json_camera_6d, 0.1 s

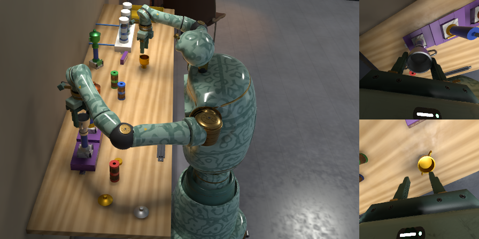R -195 -391 2221, -9 77 63, 31 -58 75, 50. L -383 3 1587, -9 77 63, 60 -46 65, 56. Base. Camera 1259, 9 -77 -63
{"right": {"position": [-0.195, -0.391, 2.221], "rotation": [-0.947, -0.263, 0.186, 0.309, -0.580, 0.754], "gripper": 0.050}, "left": {"position": [-0.383, 0.003, 1.587], "rotation": [-0.794, -0.433, 0.426, 0.601, -0.461, 0.652], "gripper": 0.056}, "base": [0.000, 0.000, 0.000]}

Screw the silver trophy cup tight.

{"right": {"position": [-0.196, -0.391, 2.221], "rotation": [-0.947, -0.263, 0.186, 0.309, -0.580, 0.754], "gripper": 0.050}, "left": {"position": [-0.382, 0.004, 1.589], "rotation": [-0.457, -0.595, 0.661, 0.885, -0.233, 0.403], "gripper": 0.046}, "base": [0.000, 0.000, 0.000]}
